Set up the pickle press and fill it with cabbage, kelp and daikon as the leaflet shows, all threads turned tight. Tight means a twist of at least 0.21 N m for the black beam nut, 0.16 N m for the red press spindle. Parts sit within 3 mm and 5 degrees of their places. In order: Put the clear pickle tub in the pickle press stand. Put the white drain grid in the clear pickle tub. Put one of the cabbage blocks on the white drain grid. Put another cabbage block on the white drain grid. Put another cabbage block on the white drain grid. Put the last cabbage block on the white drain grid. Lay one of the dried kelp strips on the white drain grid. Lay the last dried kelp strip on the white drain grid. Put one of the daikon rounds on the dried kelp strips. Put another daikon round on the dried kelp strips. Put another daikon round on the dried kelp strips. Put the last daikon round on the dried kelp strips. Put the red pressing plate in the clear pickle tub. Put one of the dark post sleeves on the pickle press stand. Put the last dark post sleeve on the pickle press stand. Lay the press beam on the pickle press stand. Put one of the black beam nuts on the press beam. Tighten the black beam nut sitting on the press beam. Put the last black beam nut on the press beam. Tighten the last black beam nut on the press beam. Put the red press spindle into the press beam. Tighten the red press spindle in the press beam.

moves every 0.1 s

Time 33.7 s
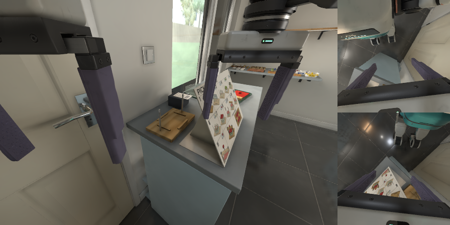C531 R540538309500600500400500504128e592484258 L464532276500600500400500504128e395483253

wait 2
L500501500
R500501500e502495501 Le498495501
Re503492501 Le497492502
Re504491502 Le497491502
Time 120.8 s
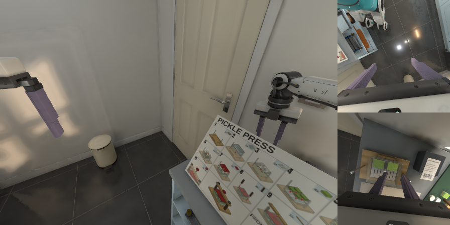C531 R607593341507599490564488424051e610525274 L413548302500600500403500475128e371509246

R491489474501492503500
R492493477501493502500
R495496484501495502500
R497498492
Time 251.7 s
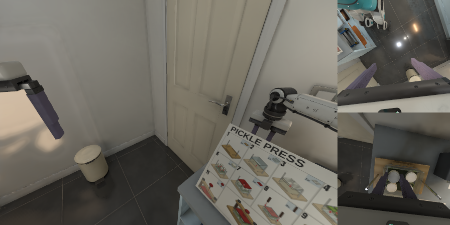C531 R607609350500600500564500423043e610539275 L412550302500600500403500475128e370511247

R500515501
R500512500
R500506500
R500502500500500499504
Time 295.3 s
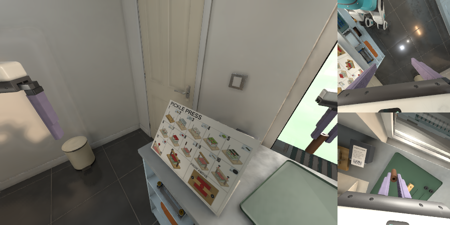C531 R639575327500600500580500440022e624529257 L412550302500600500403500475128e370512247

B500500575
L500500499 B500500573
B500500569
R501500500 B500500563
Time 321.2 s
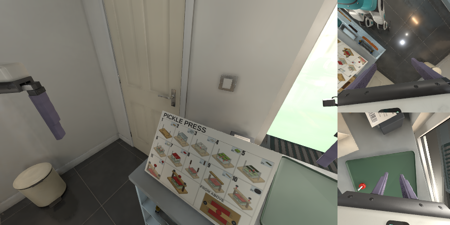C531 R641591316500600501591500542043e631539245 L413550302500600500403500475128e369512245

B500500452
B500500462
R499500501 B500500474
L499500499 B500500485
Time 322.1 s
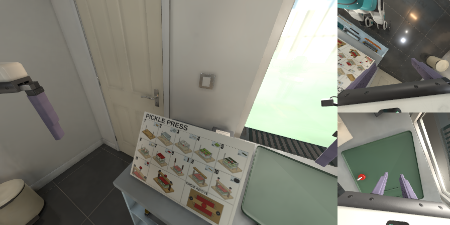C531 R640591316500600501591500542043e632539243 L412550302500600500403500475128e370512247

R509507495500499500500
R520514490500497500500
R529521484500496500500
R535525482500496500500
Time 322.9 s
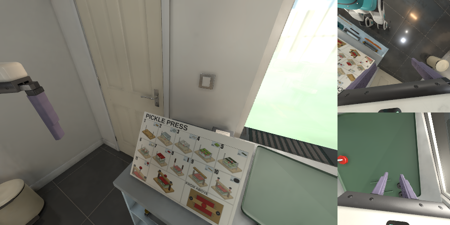C531 R664609303499600500585501552043e634542235 L412550302500600500403500475128e370512247

R537526480500495499500
R535525482500495499500
R528520486500496500500
R520514490
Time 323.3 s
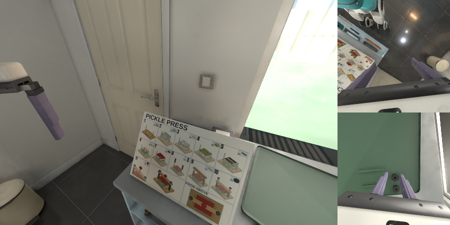C531 R679620295499600500581501558043e633545236 L412550302500600500403500475128e370512247

R510507495500499499500
R503502498
hold
hold
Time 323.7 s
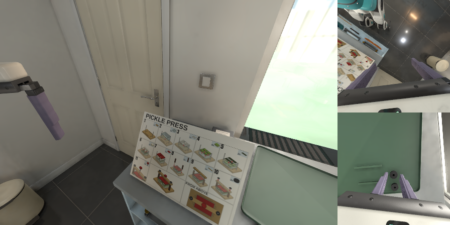C531 R682622294500600500581500559043e633546237 L412550302500600500403500475128e370512247

hold
hold
hold
R500504499
R501508499
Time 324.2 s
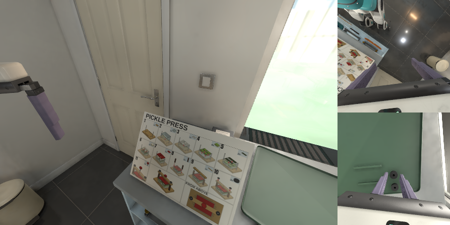C531 R682623294500600500581500559043e633546237 L412550302500600500403500475128e370512247

R501511499
R500512500
R499510500
R499508500
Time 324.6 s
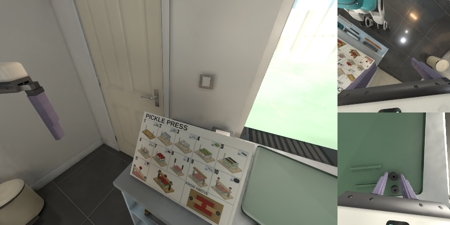C531 R682627293500600500581500559043e633547238 L412550302500600500403500475128e370512247

hold
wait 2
R500500500500500500481
hold
hold
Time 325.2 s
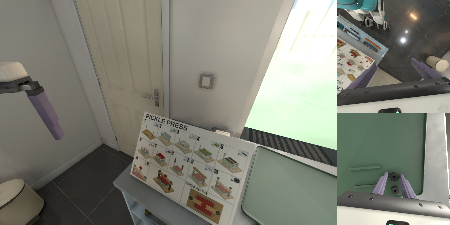C531 R682628293500600500581500559042e633548238 L412550302500600500403500475128e370512247

hold
hold
hold
R500500500500500500493
R500500500500500500504
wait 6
R498491502500497500500
R494481505500494500500
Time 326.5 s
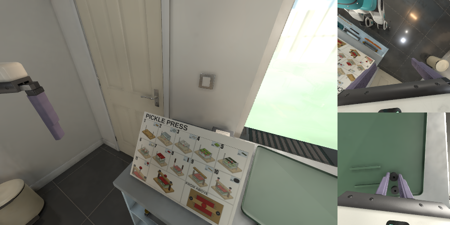C531 R681627294500600500580500560030e633547237 L412550302500600500403500475128e370512247

R487473511500490500500
R479468517500487500500
R474465521500484501500
R471465523500483501500
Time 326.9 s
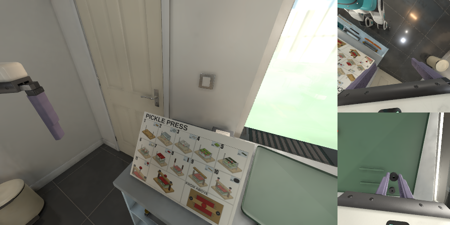C531 R673613301500600500567500574030e633544237 L412550302500600500403500475128e370512247

R470466525500483500500
R470467525499483500500
R469467525499482500500e494489518 Le500500500
R469467525500482500500
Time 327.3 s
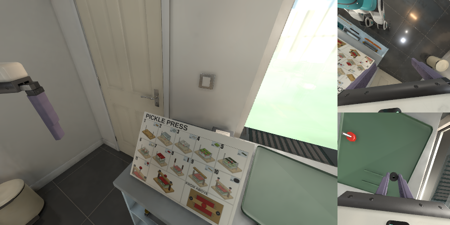C531 R660598312500600500545500589030e632540243 L412550302500600500403500475128e370512247

R469467525500483501500
R470469524500483501500
R472470523500484500500
R474473521500486500500
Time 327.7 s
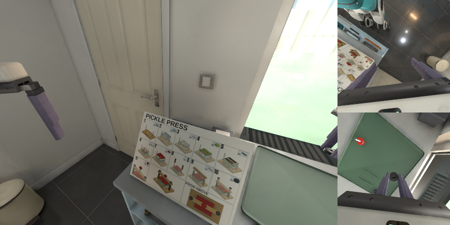C531 R647584322500600500520500598030e627535252 L412550302500600500403500475128e370512247

R480479516500489500500
R487487510500493500500
R494494505500497500500
R499498502500499500500
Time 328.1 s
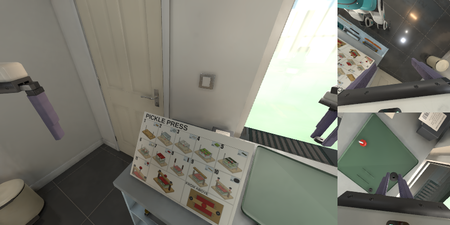C531 R641577328500600500509500600030e624532258 L412550302500600500403500475128e370512247

R500500500
hold
hold
B500500501
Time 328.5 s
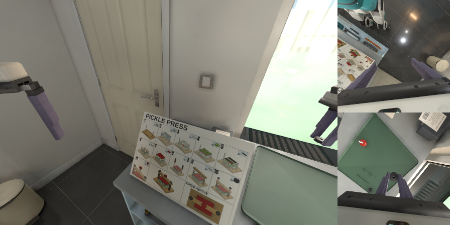C531 R641577328500600500508500600030e624532258 L412550302500600500403500475128e370512247

B500500505
B500500514
B500500525
R499500501 B500500535
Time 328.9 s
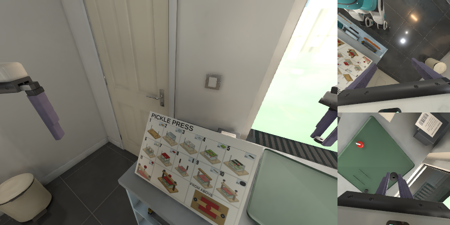C531 R641577328500600500508500600030e625532256 L412550302500600500403500475128e370512249

L499500499 B500500544
R499500501 L499500499 B500500553
R499499501 B500500560
L499500500 B500500566
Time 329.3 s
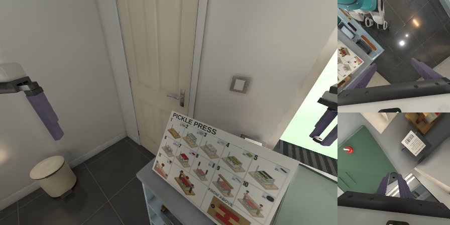C531 R640577328500600500508500600030e625532255 L412550301500600500403500475128e370512250

B500500571
R500500500 B500500575
B500500577
B500500578
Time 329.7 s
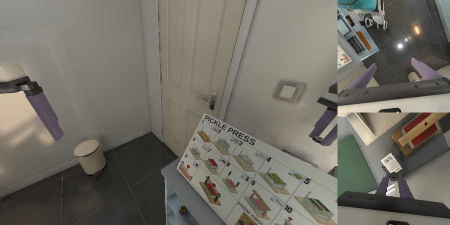C531 R640577328500600500508500600030e625532255 L412550301500600500403500475128e371512250

B500500578
L500500499 B500500576
B500500573
L500500500 B500500569
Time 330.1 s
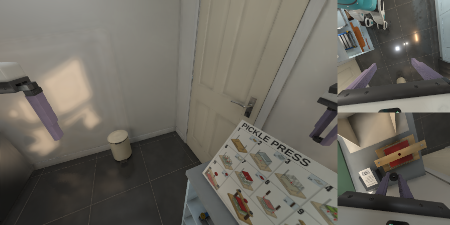C531 R641577328500600500508500600030e625532255 L412550301500600500403500475128e370512250

B500500563
B500500556
B500500549
B500500540
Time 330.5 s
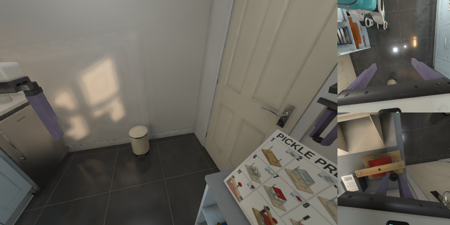C531 R641577328500600500508500600030e624532257 L412550301500600500403500475128e370512249

R501500499 L501500500 B500500530
B500500520
R501500499 B500500511
R501500499 L501500501
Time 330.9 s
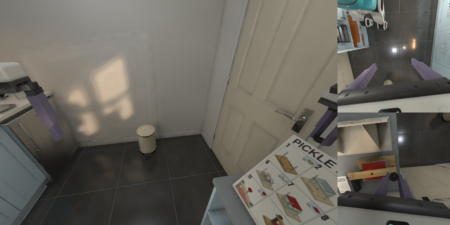C531 R641577328500600500508500600030e624532258 L412550301500600500403500475128e370512247

hold
hold
hold
R500500500500499500500
R501501499500495500500
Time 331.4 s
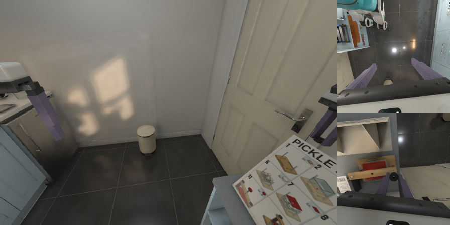C531 R641577328500600500508500600030e624532258 L412550302500600500403500475128e370512247

R502502498500491500500
R502503497500487500500
R502503497500484500500
R503503497500486500500
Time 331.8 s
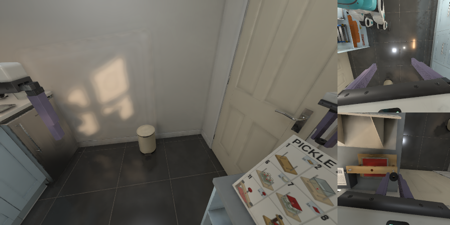C531 R642578327500600500489500599030e625533257 L412550302500600500403500475128e370512247

R502502498500490500500
R501501499500495500500
hold
hold
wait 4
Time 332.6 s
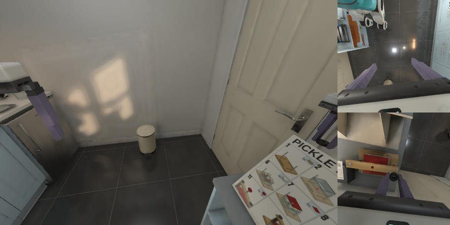C531 R642579326500600500480500598030e625533256 L412550302500600500403500475128e370512247

R500510501
R500521501
R500526501
R500525501
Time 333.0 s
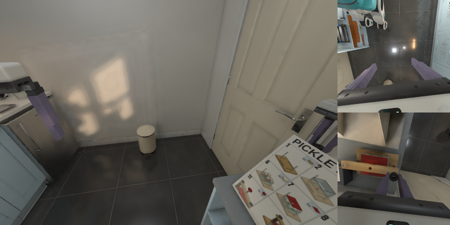C531 R642586326500600500480500598030e626536255 L412550302500600500403500475128e370512247

R500522500
R501518500
R501514500
R500510500
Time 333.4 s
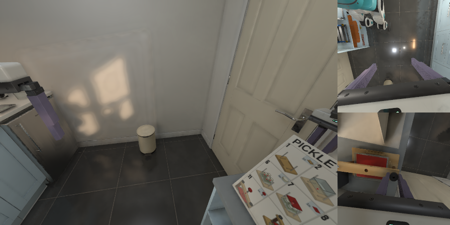C531 R643595326500600500480500598030e627539254 L412550302500600500403500475128e370512247

R499505500
hold
hold
R500501500500522500500
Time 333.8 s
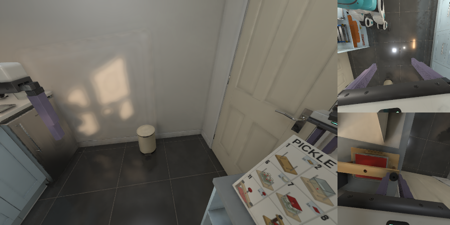C531 R643596326500600500480500598030e627539254 L412550302500600500403500475128e370512247

R500501500500544500500
R500501500500552500500
R500501500500552500500
R500501500500552500500
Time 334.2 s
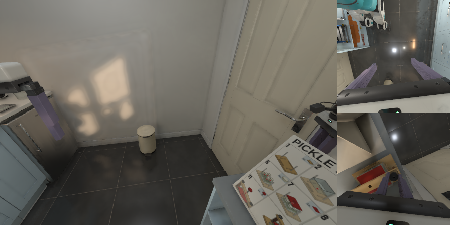C531 R643596326500600500550500587030e627540254 L412550302500600500403500475128e370512247

R500501500500552500500
R500501500501552500500
R500501500501552500500
R500501500500552500500e500498500
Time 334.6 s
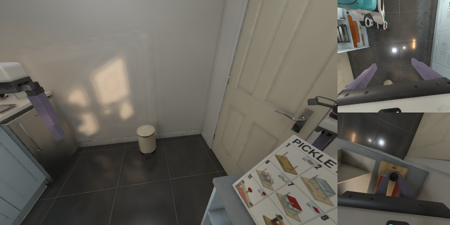C531 R643596326500600500597500526030e627541254 L412550302500600500403500475128e370512247

R500501500500553500500
R500501500500553500500
R500501500500552500500
R500501500500552500500
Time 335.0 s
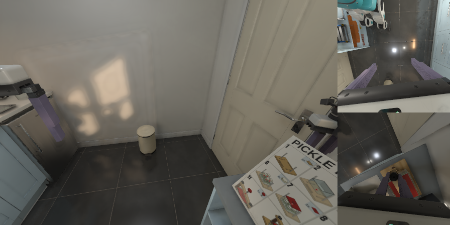C531 R643597326500600500586500449030e627541254 L412551302500600500403500475128e369513247

R500501500500552501500
R500501500500552501500
R500501500500553500500
R500501500500553500500
